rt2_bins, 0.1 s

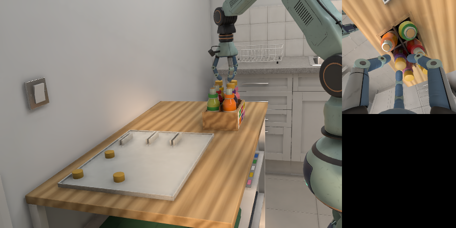R 398 -384 213, 0 -1 -100, 49 -87 1, 42, tips 0 -29 146, 26 15 146, -25 15 146. Base. Camera 127 1021 478, 34 -90 -28, -94 -34 -8

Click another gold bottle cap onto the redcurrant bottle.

0 135 145 125 128 128 128 173 128 128 128 128 128 128 128 128 128 128 128 128
